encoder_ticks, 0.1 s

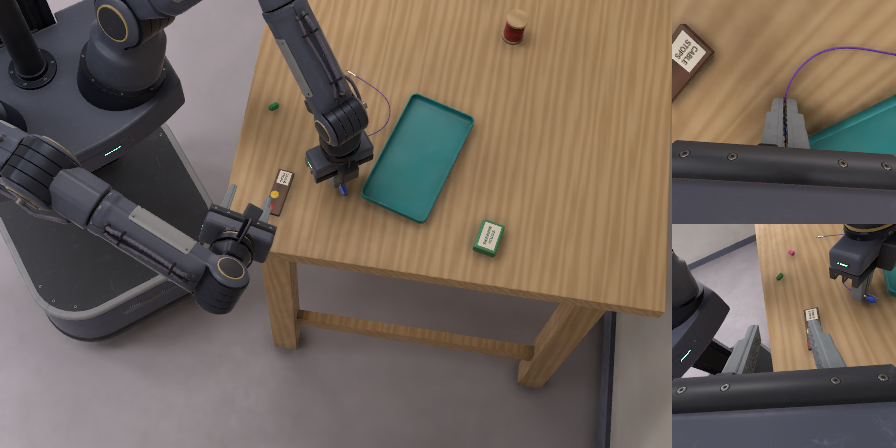R joints -31 78 -10 35 47 101 83, 455 212 938, -68 53 -50, 70 68 -23, 50. L joints 23 30 -1 97 -25 47 -11, 446 391 813, 0 0 -100, 7 100 0, 2. Torso joints 449. Camera 1112 -21 2438, -33 21 -92, 50 87 1
1694,2941,1935,2442,2585,3197,2995,50,2304,2395,2038,3154,1766,2584,1925,2,449

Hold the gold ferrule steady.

1678,2936,1923,2471,2598,3177,3118,45,2311,2354,2052,3182,1774,2579,1900,0,449
